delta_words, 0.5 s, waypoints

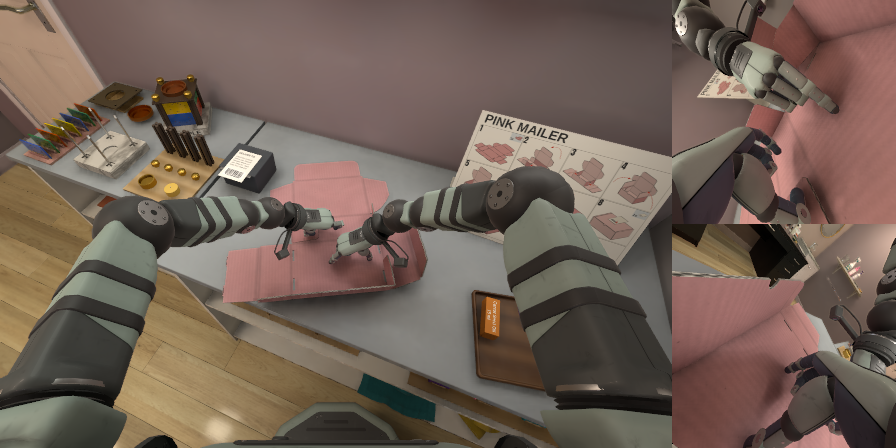R 34 699 391, -2 100 9, -100 -1 -9, 60, tips 12 -11 102, 13 86 105, 5 37 62, -9 34 55. L -30 694 474, 12 95 29, -97 17 -18, 32, tips 12 -9 91, 13 -70 92, 5 -36 62, -8 -34 56. Base. Head 0 54. Camera 711, 0 81 58, 100 0 0

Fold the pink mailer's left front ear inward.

R right 3 down 17 near 2 tipnear 1 tipright 1 close 15t501506501i501487502m500500499r500500499 L left 58 up 72 near 8 tipaway 0 open 26t503518513i500482513m500500500r500500500 B500500500
